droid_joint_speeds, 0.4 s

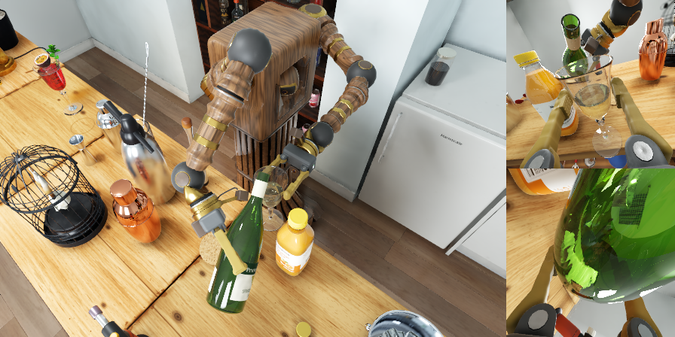R joints 143 10 -64 110 -70 60 -14, 440 -607 1151, 82 -19 -54, 44 -38 81, 90. L joints 86 -20 90 68 -58 -1 -37, 381 -403 1156, 3 -100 -3, -100 -3 0, 65. Torso joints 429. Camera 665 -781 1828, -42 45 -79, 76 65 -4

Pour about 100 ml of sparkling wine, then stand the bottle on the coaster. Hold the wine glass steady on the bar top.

[0.08, 0.22, -0.14, -0.34, -0.81, 0.36, 0.87, 0.40, 0.00, 0.00, 0.00, 0.00, 0.00, 0.00, 0.00, 0.36, 0.000]
